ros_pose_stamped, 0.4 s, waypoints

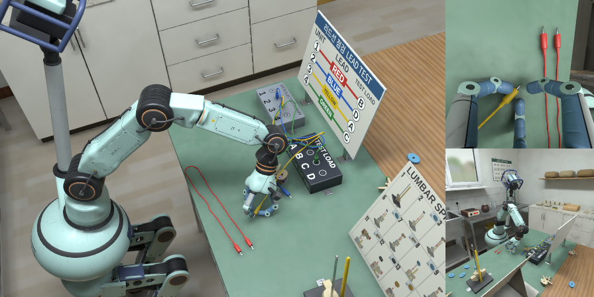R 433 -267 8, -42 -31 -85, -86 45 26, 25, tips 0 -20 132, 18 10 132, -18 10 132. Base. Camera 178 -1123 1322, 15 65 -74, 94 -32 -10
pose: {position: {x: 0.4328, y: -0.2674, z: 0.0084}, orientation: {x: 0.524, y: -0.807, z: 0.016, w: 0.270}}
gripper: {position: 0.0250}
thumb: {thumb_x: 0.0000, thumb_y: -0.0204, thumb_z: 0.1324}
index: {index_x: 0.0178, index_y: 0.0102, index_z: 0.1324}
middle: {middle_x: -0.0177, middle_y: 0.0104, middle_z: 0.1324}
base: {forward: 0.0000, left: 0.0000, turn_left: 0.000}

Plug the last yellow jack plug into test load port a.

pose: {position: {x: 0.4503, y: -0.2591, z: 0.0075}, orientation: {x: 0.524, y: -0.807, z: 0.015, w: 0.270}}
gripper: {position: 0.0253}
thumb: {thumb_x: 0.0000, thumb_y: -0.0206, thumb_z: 0.1320}
index: {index_x: 0.0181, index_y: 0.0102, index_z: 0.1319}
middle: {middle_x: -0.0172, middle_y: 0.0104, middle_z: 0.1322}
base: {forward: 0.0001, left: 0.0000, turn_left: 0.000}
